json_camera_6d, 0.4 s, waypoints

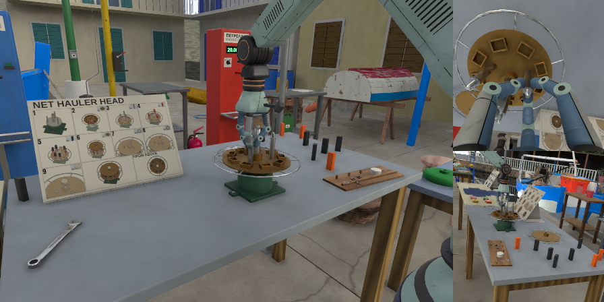R 71 -24 835, -1 95 32, -97 6 -23, 10, tips 0 -14 146, 11 6 146, -12 6 146. Base. Camera 403, 2 -95 -31
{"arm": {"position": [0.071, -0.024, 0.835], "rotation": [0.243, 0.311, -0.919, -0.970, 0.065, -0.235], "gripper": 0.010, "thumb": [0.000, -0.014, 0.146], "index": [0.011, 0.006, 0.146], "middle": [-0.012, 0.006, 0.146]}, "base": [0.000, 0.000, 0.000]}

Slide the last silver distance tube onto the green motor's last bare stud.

{"arm": {"position": [0.071, -0.022, 0.835], "rotation": [0.244, 0.306, -0.920, -0.970, 0.054, -0.239], "gripper": 0.018, "thumb": [0.000, -0.018, 0.146], "index": [0.015, 0.008, 0.146], "middle": [-0.016, 0.008, 0.146]}, "base": [0.000, 0.000, 0.000]}
